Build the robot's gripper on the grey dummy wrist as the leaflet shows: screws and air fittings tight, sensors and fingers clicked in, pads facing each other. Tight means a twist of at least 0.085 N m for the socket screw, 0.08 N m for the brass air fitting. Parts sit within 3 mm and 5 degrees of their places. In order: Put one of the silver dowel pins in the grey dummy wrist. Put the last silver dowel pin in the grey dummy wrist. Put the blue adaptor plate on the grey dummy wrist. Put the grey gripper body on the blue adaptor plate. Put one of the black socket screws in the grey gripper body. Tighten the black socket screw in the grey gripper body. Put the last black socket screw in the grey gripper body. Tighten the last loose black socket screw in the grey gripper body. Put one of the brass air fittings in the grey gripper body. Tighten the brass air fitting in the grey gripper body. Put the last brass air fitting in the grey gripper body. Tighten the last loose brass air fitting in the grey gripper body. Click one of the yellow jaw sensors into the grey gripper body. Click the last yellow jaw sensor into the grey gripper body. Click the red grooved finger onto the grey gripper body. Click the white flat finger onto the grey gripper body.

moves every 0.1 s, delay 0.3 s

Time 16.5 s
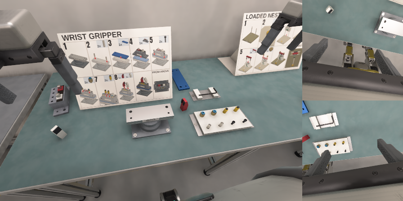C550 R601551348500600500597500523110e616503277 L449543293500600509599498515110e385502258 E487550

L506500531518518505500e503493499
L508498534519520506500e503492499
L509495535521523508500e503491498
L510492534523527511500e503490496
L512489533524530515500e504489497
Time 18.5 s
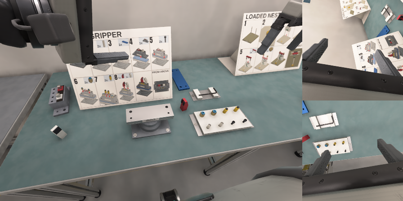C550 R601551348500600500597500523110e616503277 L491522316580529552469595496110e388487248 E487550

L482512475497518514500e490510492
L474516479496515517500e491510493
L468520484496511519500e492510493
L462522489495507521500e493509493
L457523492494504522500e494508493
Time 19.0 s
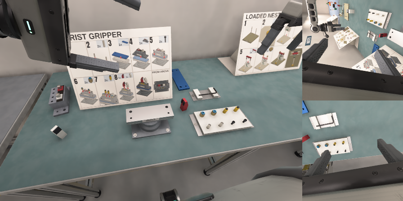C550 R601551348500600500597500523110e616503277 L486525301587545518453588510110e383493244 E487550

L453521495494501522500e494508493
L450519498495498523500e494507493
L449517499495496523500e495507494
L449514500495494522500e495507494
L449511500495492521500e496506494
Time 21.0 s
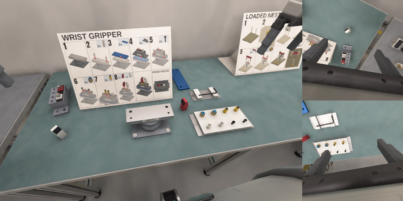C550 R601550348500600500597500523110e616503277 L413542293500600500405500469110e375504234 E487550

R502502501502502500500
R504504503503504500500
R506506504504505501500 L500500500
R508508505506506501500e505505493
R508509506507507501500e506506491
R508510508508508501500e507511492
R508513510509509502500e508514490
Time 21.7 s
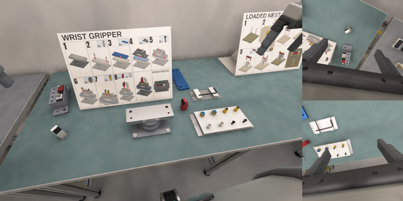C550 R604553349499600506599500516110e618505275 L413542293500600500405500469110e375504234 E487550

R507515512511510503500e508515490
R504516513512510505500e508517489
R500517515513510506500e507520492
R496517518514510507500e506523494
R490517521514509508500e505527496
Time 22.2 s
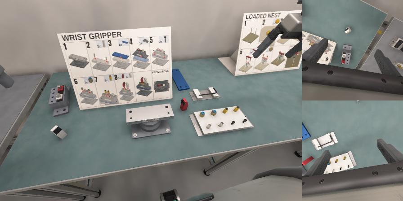C550 R607560355497597525600504499110e622513270 L413542293500600500405500469110e375504234 E487550

R482516523515508510500e504529496
R474514525516507512500e502532498
R463509528518505514500e499533504
R453505529519503515500e496532508
R444495532521500515500e494527511
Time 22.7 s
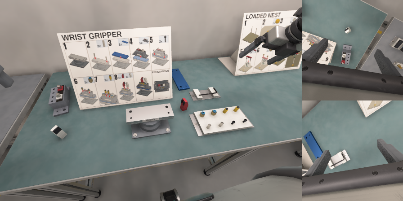C550 R598569368485583554596526486110e624527268 L413542293500600500405500469110e375504234 E487550

R445484531525496510500e494521510
R455473526530491500500e496507508
R468470518531488490500e499496504
R476468509531486484500e502490499
R476471500530484482500e503488497
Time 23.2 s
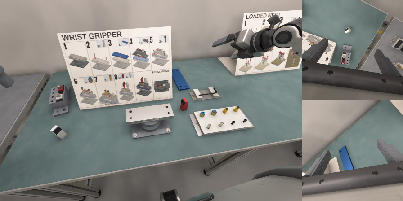C550 R572562383470549582591540510110e621539273 L413542293500600500405500469110e375504234 E487550

R470475491528481482500e504487495
R464478482527477482500e503489495
R457482472526473482500e503491495
R450485463525470483500
R445486454525468484500
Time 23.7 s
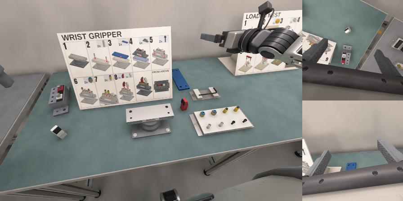C550 R558549380453518586588499548110e622534272 L413542293500600500405500469110e375504234 E487550

R444490446524466484500
R446496439523464484500
R451503434522463483500
R460511432521464482500
R472519433519465481500
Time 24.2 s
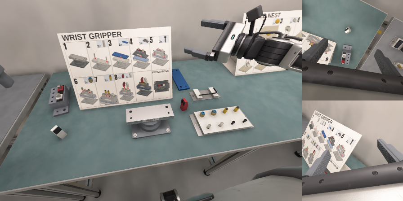C550 R529543354413506549539448576110e623532272 L413542293500600500405500469110e375504234 E487550

R483527436518467479500
R493533443518469478500e499498506
R503536450517471477500e498497506
R512537459515473476500e498498506
R519537467514476475500e498499506
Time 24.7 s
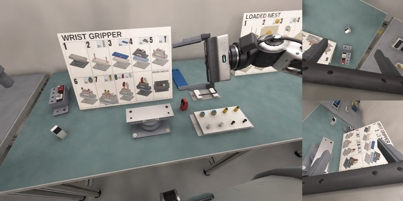C550 R516555320406534496470422554110e622532274 L413542293500600500405500469110e375504234 E487550

R524535476514478475500e498498507
R528532484514481476500
R530527491513484477500
R531523497513486478500
R531518502512488479500
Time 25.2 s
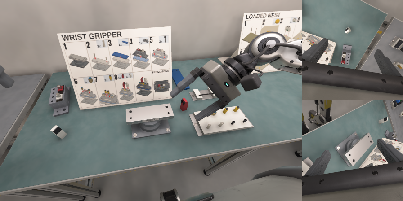C550 R528576303442578476419441506110e621531276 L413542293500600500405500469110e375504234 E487550

R529514504511490480500e499496505
R527510507511492482500
R525507508510494484500
R523505508508495485500
R519502508507496487500
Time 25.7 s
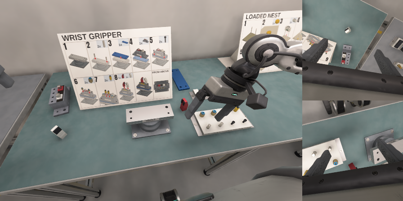C550 R543584304475596486406472482110e620530278 L413543293500600500405500469110e375504234 E487550

R515500507506497490500
R512500506505498492500
R509500505504499494500
R506500503503499497500
hold
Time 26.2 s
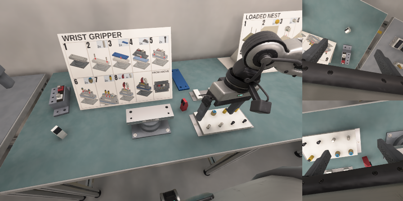C550 R552585308497600497404496473110e620530279 L413543293500600500405500469110e375504234 E487550

R501500500500500499500
R500500500
R499500500500500500500
hold
R500503500500500500460
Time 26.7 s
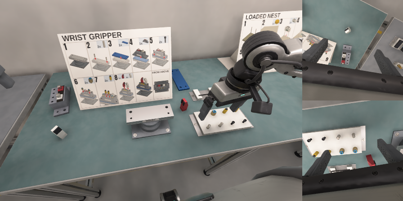C550 R554585309500600500404500472110e620530279 L413543293500600500405500469110e375504234 E487550

R500510500500500500460e500498500 Le500501500
R500518499500500500460
R500523499500500501460
R500522499500500501461
R500516500
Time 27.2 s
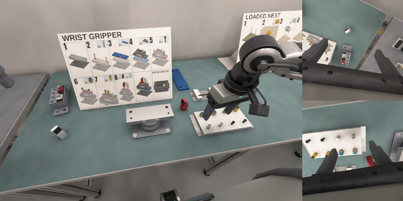C550 R554590309500600500404500472053e620530279 L413542293500600500405500469110e375504234 E487550

R500510500
R500506500
R500503501
hold
hold
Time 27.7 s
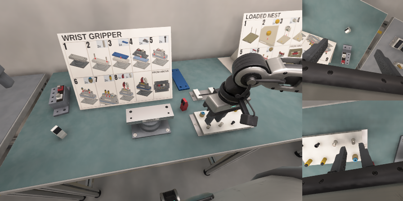C550 R554597309499600500404499472029e619531279 L413542293500600500405500469110e375504234 E487550

hold
R499505498500500499500
R499510496
R499512496
R499511497
R500510499500501500500
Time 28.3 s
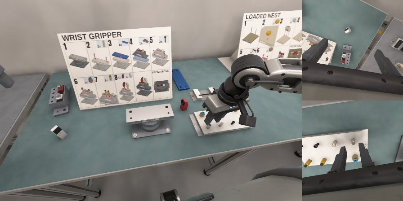C550 R553598308500600500404500472029e619532280 L413542293500600500405500469110e375504234 E487550

R500509500
R500505500
R500502499500500500471
hold
hold
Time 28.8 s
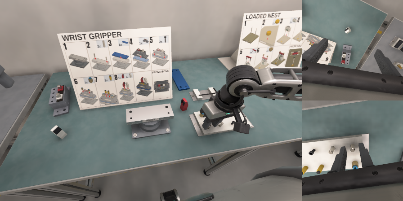C550 R553604307500600500404500473029e619533281 L413542293500600500405500469110e375504234 E487550

hold
R500499500
R500491500
R498481501
R486470502
R471464504
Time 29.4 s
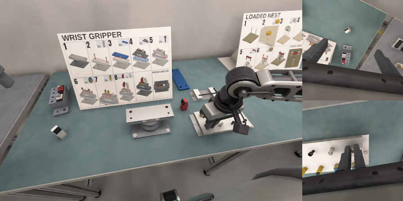C550 R553604307500600500404500473009e619533280 L413542293500600500405500469110e375504234 E487550

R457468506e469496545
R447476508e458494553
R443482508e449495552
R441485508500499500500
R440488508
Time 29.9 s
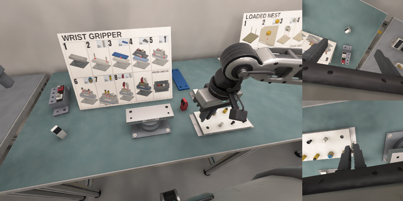C550 R539588309500600500404500473009e607530297 L413542293500600500405500469110e375504234 E487550

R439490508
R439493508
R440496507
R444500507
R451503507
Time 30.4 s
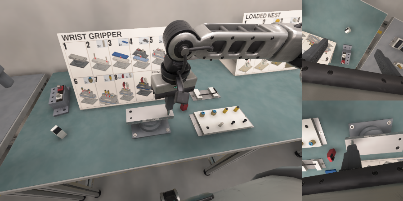C550 R507581313501600500404501472000e575529317 L413542293500600500405500469110e375504234 E487550

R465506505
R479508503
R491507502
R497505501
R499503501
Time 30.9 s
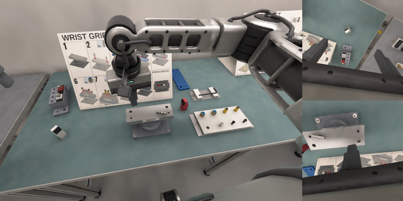C550 R482582316501600500404501472000e553530321 L413542293500600500405500469110e375504234 E487550

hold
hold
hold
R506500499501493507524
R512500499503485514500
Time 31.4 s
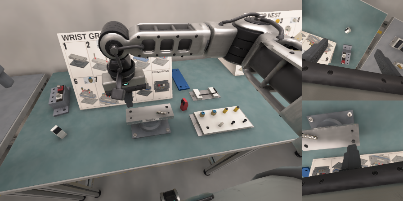C550 R481583317501600500404501472000e552531321 L413542293500600500405500469110e375504234 E487550

R518499499506480519500
R520499498508477522500
R520499497510476523500
R520499498512477522500
R520498498514478521500e561508466
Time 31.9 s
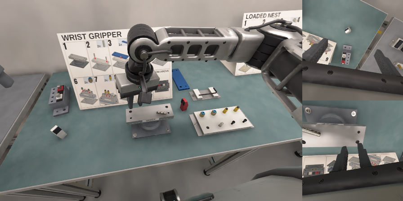C550 R487583316474596504418480446024e574535318 L413542293500600500405500469110e375504234 E487550

R521498497516479521500e559504459
R521498497518481521500e554502454
R521498497519482521500
R519498498518485519500
R516499499517488516500
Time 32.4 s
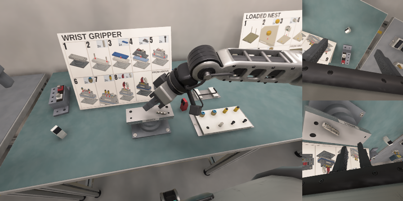C550 R498582315436576510456475414024e605539298 L413542293500600500405500469110e375504234 E487550

R514499498516490514500
R513500499514492512500
R511501499512494509500
R508502500508497505500
R505503500
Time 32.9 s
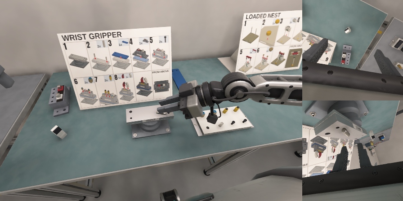C550 R507582314414550513481494402024e619537279 L413542293500600500405500469110e375504234 E487550

hold
R500501500
hold
hold
R499509500
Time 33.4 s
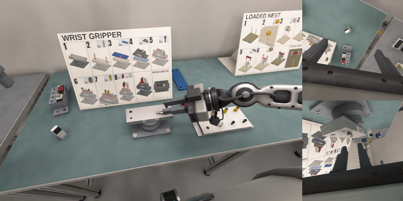C550 R510583314412545514484500401024e620536276 L413542293500600500405500469110e375504234 E487550

R498517500
R499517500
R500512500500501500500
R500506499
R500502500
hold
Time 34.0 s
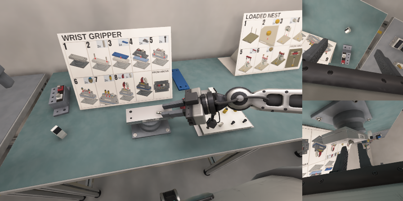C550 R509589314412545515484500401024e619539278 L413542293500600500405500469110e375504234 E487550

hold
R500500500500500500476
hold
hold
hold
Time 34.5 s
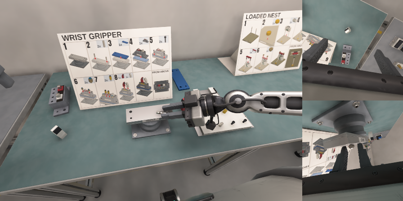C550 R509590314412545515483500401009e619539278 L413542293500600500405500469110e375504234 E487550

R500497500503499498500
R499491500508497494500
R496487500513495490500
R492489501517494487500
R490493501519493485500
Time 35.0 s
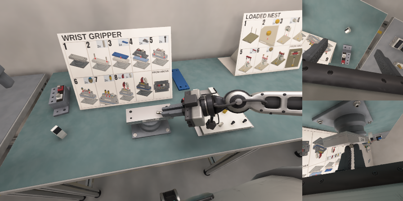C550 R509588313414548516485506401008e619538278 L413542293500600500405500469110e375504234 E487550

R490494502520493484500
R488494502522491481500e483505526
R482494502527486474500e469506542
R477495502530481468500e452502556
R476497502529477464500
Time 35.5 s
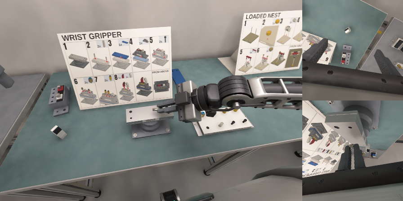C550 R504584314427564524506541409008e614539287 L413542293500600500405500469110e375504234 E487550

R477498501525475462500
R477499501521474460500
R477500500518472459500
R477500500514471459500
R479501499510473462500
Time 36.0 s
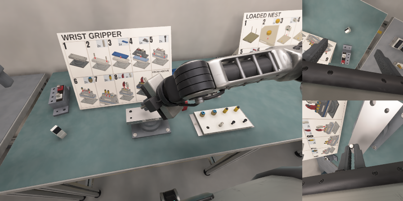C550 R491582315464585538571552453008e580534315 L413542293500600500405500469110e375504234 E487550

R482502499505478470500
R487503499502485480500
R493504499501493491500
R496503500
hold
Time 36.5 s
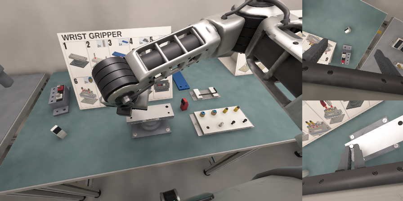C550 R481583315500589545600501497008e546522320 L413542293500600500405500469110e375504234 E487550

hold
hold
R500505500
R500509500
R500509500
R500506500
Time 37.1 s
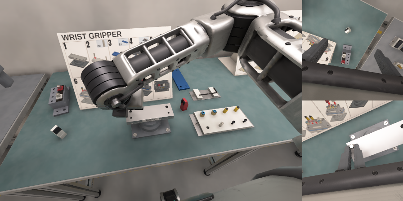C550 R480584315501589545600500499008e544522320 L413542293500600500405500469110e375504234 E487550

R500504500
R500503500
hold
hold
hold
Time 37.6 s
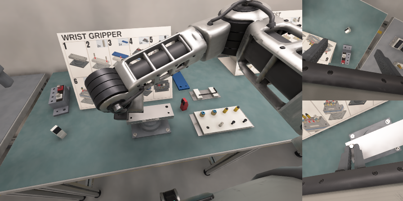C550 R480587315501589545600500499008e544524320 L413542293500600500405500469110e375504234 E487550

R500504500
R500507500
R500507500
R500504500
hold
R500501500500500500514
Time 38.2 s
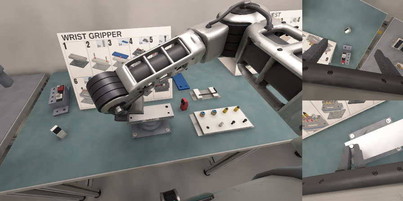C550 R480589315501589545600500499008e544525320 L413542293500600500405500469110e375504234 E487550

R500501500500500500511
hold
hold
R500498500
R500490500
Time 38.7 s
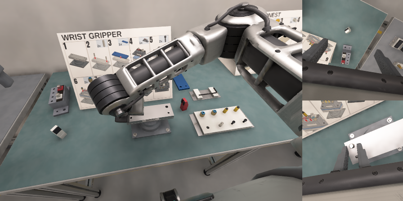C550 R480590315501589545600500499019e543526320 L413542293500600500405500469110e375504234 E487550

R502480500
R513471499497502502500
R528467498494505503500
R545475498492507503500
R556489497491507502510
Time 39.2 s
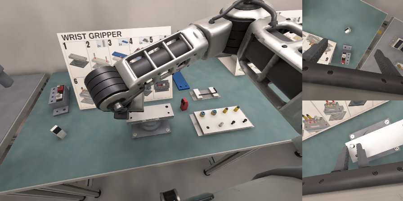C550 R482583314500590544600501498019e547522320 L413542293500600500405500469110e375504234 E487550

R561500496490507502500
R563506496490508502500e572505478
R563510496490508502500
R561512496491508502500
R561515495491508501500
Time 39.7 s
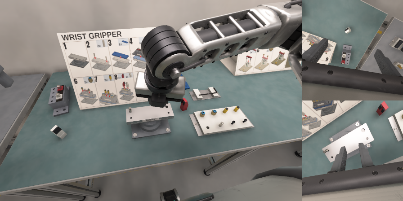C550 R511577313500596529599505484029e581520315 L413542293500600500405500469110e375504234 E487550

R560517496491508501500
R559519496490508501500
R559520496491508500500
R554522496492507500500
R547522497492507500500
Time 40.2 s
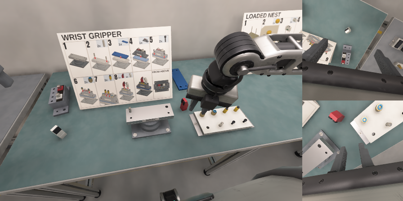C550 R543585311499599512595504469029e614527288 L413542293500600500405500469110e375504234 E487550

R533518498494505499500
R519513499497503499500
R509509500
R504506500
hold
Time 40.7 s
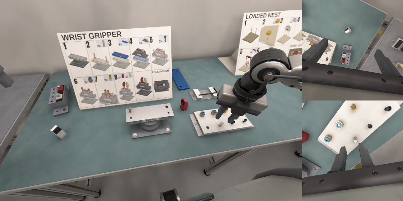C550 R565595309500600500591500460029e624529269 L413542293500600500405500469110e375504234 E487550

hold
hold
R499510500
R499518501
R500517501
R500511500
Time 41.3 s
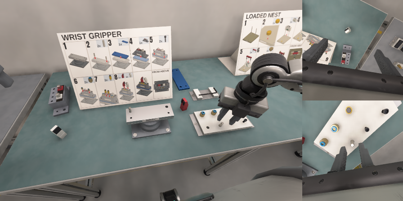C550 R566597309500600500591500459029e624529269 L413542293500600500405500469110e375504234 E487550

R500506499
hold
hold
R500500500500500500471
hold
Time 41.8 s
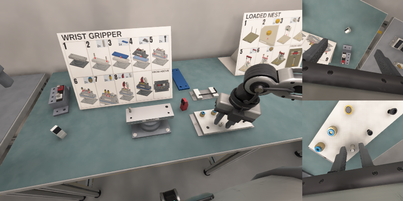C550 R566604309500600500591500459029e623530270 L413542293500600500405500469110e375504234 E487550

hold
hold
R500499500
R500492500
R498483501
R487474503
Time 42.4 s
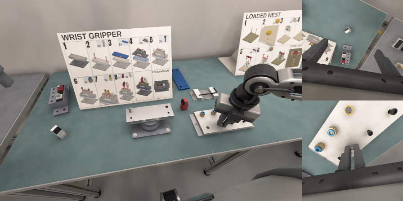C550 R566604309500600500591500459009e623530270 L413542293500600500405500469110e375504234 E487550

R475468506
R462470510e483494540
R453475512e475492551
R448480512e467491553 Le501499500
R447483512e462492550
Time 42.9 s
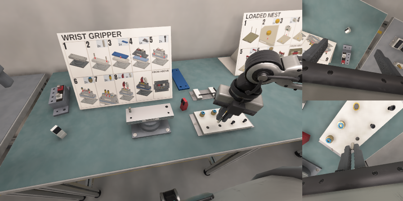C550 R556591312500600500591500459009e620529279 L413542293500600500405500469110e375504234 E487550

R446485513e458492546
R447488512e456493540
R452493511500500501500e458496532
R459497510e463497524
R472503507
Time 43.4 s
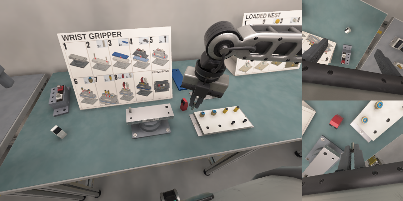C550 R530582318501600500591499459009e598524305 L413542293500600500405500469110e375503234 E487550

R484506504
R492505502
R497504500
hold
R500501500
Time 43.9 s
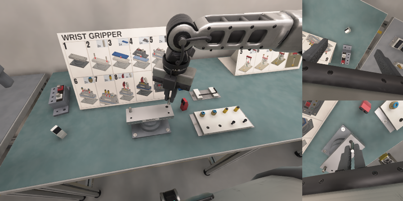C550 R514582322500600500591500459009e585524313 L413542293500600500405500469110e375503234 E487550

hold
hold
R500505499
R500509499
R500508500
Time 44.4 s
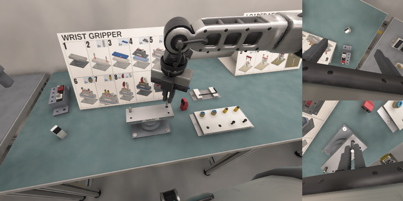C550 R514583322500600500591500459009e585524313 L413542293500600500405500469110e375503234 E487550

R500506500
R501505500
R501505500
R500503500
hold
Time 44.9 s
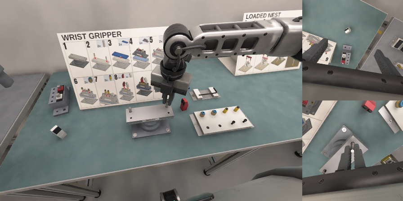C550 R514587321500600500591500459009e585526313 L413542293500600500405500469110e375503234 E487550

hold
R500503500
R500506500
R501506500
R500503500
R500501500
